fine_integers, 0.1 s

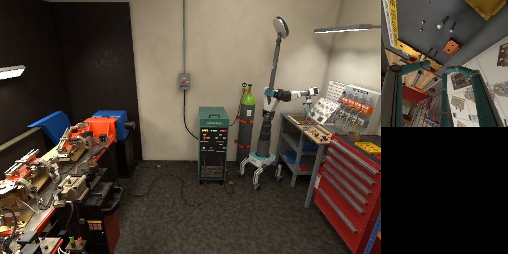R 606 -179 943, -20 -51 -84, 91 -40 3, 35, tips 0 -49 200, 9 6 200, -10 6 200. Base. Camera -2081 -1893 1830, 43 83 -36, 89 -46 0
60644,-17865,94345,22923,14797,-6621,3462,0,-4879,19988,939,561,19981,-995,555,19981,0,0,0

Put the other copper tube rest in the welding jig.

57388,-22708,97302,21745,16137,-6164,3450,0,-4905,19937,924,564,19984,-964,520,19983,-10,0,2
